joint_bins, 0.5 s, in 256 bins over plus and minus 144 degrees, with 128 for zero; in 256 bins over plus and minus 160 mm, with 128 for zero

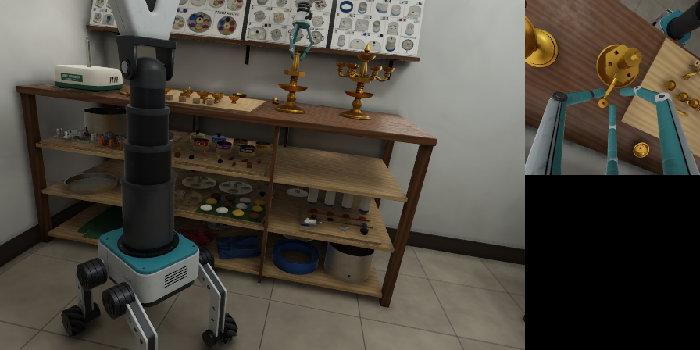R joints 17 123 -88 56 -22 79 70, 57 -825 1037, -10 19 -98, 88 48 1, 32, tips 0 -22 199, 20 11 199, -19 11 199. Torso joints 371. Base. Camera -877 544 1016, 58 -75 -33, -76 -64 10

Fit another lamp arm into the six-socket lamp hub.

130 139 128 138 126 130 128 44 128 129 128 127 128 128 128 128 129 128 128 128 128
